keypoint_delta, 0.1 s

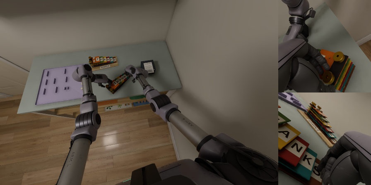R -112 769 493, -27 94 22, -72 -35 60, 0, tips 21 44 80, 21 49 125, 5 43 75, -11 40 66, -27 37 60. L -273 707 337, 0 100 0, -96 0 -30, 31, tips 15 -24 124, 23 -70 125, 5 -70 125, -11 -40 66, -27 -38 59. Base. Head -17 69. Camera 784, 0 93 36, 100 0 0

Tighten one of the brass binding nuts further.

R500504498502501499502501499t499500501i500501500m500500500r500500500l500500500 L501493498496500497504500503t500500500i500500500m500500500r500500500l500500500 B500500500 E501500
